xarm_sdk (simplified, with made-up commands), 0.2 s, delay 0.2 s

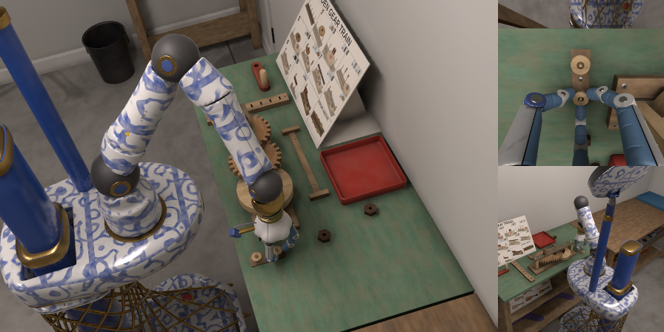R 376 -168 865, 0 0 -100, 50 87 0, 21, tips 0 -19 146, 16 9 145, -16 9 145. Base. Camera 268 -951 2092, 7 66 -75, 96 -25 -13
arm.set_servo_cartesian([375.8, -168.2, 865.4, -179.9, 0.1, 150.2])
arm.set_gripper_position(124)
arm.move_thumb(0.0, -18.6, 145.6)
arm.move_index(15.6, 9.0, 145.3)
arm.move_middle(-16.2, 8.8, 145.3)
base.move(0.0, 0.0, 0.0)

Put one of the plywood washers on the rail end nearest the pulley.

arm.set_servo_cartesian([376.1, -167.6, 921.1, -179.9, 0.1, 150.2])
arm.set_gripper_position(34)
arm.move_thumb(0.0, -13.0, 143.1)
arm.move_index(8.0, 4.8, 141.7)
arm.move_middle(-7.5, 4.8, 141.7)
